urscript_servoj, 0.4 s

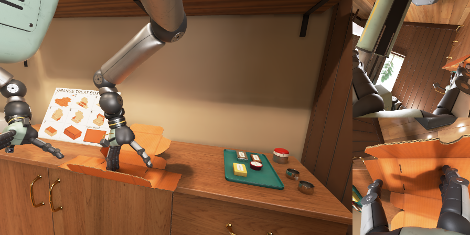R joints 86 1 -126 87 -72 -3 91, 451 -88 42, -2 -31 -95, 7 95 -31, 126, tips 0 -74 145, 23 73 147, 0 73 147, -23 73 146. L joints 78 53 -126 97 -41 48 -65, 303 185 92, -54 -69 -49, 84 -44 -30, 126, tips 0 103 125, 23 -103 128, 0 -103 128, -23 -103 128. Torso joints 833. Base. Camera -112 -347 354, 96 17 -21, 19 -98 6
servoj([1.4973, 0.0244, -2.1954, 1.5104, -1.2539, -0.0443, 1.5805]) # right
rq_move(0) # right
set_thumb([0.000, -0.074, 0.145]) # right
set_index([0.023, 0.073, 0.147]) # right
set_middle([0.000, 0.073, 0.147]) # right
set_ring([-0.023, 0.073, 0.146]) # right
servoj([1.3657, 0.9270, -2.2007, 1.6925, -0.7163, 0.8451, -1.1324]) # left
rq_move(0) # left
set_thumb([0.000, 0.103, 0.125]) # left
set_index([0.023, -0.103, 0.128]) # left
set_middle([0.000, -0.103, 0.128]) # left
set_ring([-0.023, -0.103, 0.128]) # left
set_torso([0.833])
set_base([0.000, 0.000, 0.0000])

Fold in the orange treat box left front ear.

servoj([1.4834, -0.0038, -2.2097, 1.4769, -1.2690, -0.0378, 1.5810]) # right
set_thumb([0.000, -0.075, 0.145]) # right
set_index([0.023, 0.075, 0.146]) # right
set_middle([0.000, 0.072, 0.147]) # right
set_ring([-0.023, 0.073, 0.147]) # right
servoj([1.2445, 0.8717, -2.1491, 1.6518, -0.7049, 0.7858, -1.1623]) # left
set_thumb([0.000, 0.102, 0.125]) # left
set_base([0.000, 0.000, 0.0003])
